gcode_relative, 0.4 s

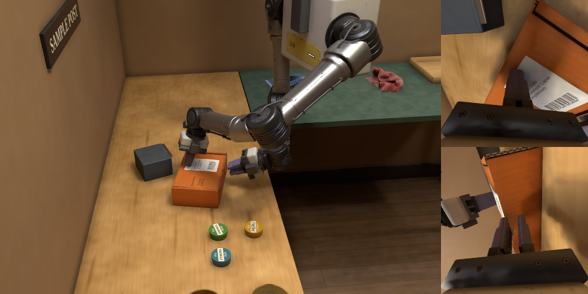R 374 46 67, 80 -49 -34, -29 18 -94, 13. L 509 -33 88, 29 -6 -96, -93 24 -29, 0. Base. Camera 936 1308 985, -33 -79 -51, -92 39 -2

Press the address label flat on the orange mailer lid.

T1 G91 G1 X13.0 Y-7.8 Z-12.6 A0.0 B0.0 C0.0 S0.4
T2 G91 G1 X-2.2 Y1.4 Z1.3 A0.0 B0.0 C0.0 S0.4
